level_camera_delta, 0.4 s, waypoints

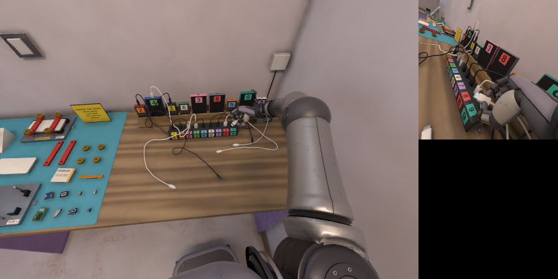R 114 572 525, -46 88 -13, -64 -23 73, 5, tips 15 25 91, 16 49 92, 6 38 53, -8 36 47. Base. Head -15 53. Camera 1484, 0 80 60, 100 0 0

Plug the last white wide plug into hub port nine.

R500489492561478490495t501508497i501492496m500500500r500500499
